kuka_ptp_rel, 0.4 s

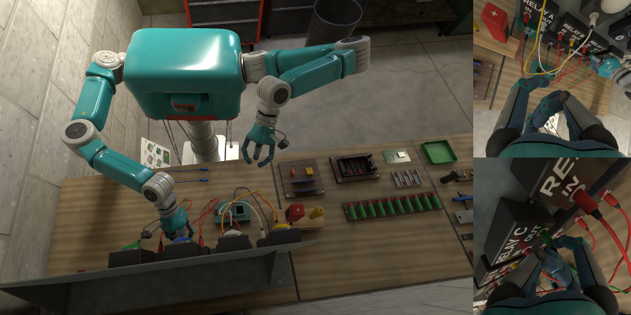R joints 95 23 -76 69 -112 62 67, 629 26 1041, 57 23 -79, -81 0 -59, 0, tips 0 22 80, 10 0 120, 0 -7 98, -9 0 119. L joints 126 90 -93 129 -82 66 50, 421 248 1195, 58 -17 -80, 76 -24 60, 0, tips 0 -22 80, 15 0 123, 0 7 98, -15 0 123. Torso joints 444. Base. Camera 712 187 1860, -42 1 -91, 0 100 1

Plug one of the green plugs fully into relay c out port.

R: PTP_REL {A1 1.77, A2 -2.51, A3 -1.38, A4 -3.30, A5 0.15, A6 2.88, A7 -2.11}
L: PTP_REL {A1 -0.02, A2 -0.06, A3 -0.01, A4 -0.06, A5 -0.01, A6 -0.01, A7 0.00}
